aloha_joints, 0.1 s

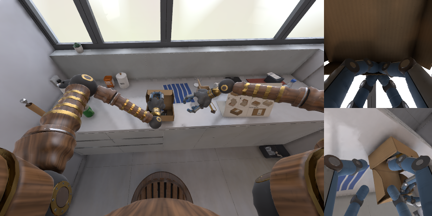R joints 67 91 -109 116 99 -40 -39, 639 -211 197, 20 54 -82, 12 81 57, 64, tips 0 -42 179, 42 0 179, 0 42 179, -42 0 178. L joints 21 84 -132 115 -13 -98 81, 740 37 207, 99 -1 -12, -8 71 -70, 4, tips 0 12 175, 11 1 175, -1 -12 175, -11 -2 175. Torso joints 391. Base. Head 0 52. Camera 113 -2 828, 62 0 -79, 0 -100 0
[0.363, 1.464, -2.311, 2.000, -0.235, -1.707, 1.422, 0.02, 0.000, 0.012, 0.175, 0.011, 0.001, 0.175, -0.001, -0.012, 0.175, -0.011, -0.002, 0.175, 1.161, 1.586, -1.906, 2.018, 1.729, -0.697, -0.681, 0.33, 0.000, -0.042, 0.179, 0.042, 0.000, 0.179, 0.000, 0.042, 0.179, -0.042, 0.000, 0.178, 0.391, 0.000, 0.000, 0.000, -0.001, 0.900]

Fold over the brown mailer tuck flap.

[0.430, 1.491, -2.212, 2.095, -0.093, -1.629, 1.326, 0.00, -0.001, -0.005, 0.163, -0.017, -0.005, 0.155, 0.003, 0.017, 0.152, 0.018, 0.002, 0.153, 1.161, 1.587, -1.904, 2.019, 1.731, -0.698, -0.682, 0.33, 0.000, -0.042, 0.179, 0.042, 0.000, 0.179, 0.000, 0.042, 0.179, -0.042, 0.000, 0.178, 0.390, 0.000, 0.000, 0.000, -0.001, 0.900]
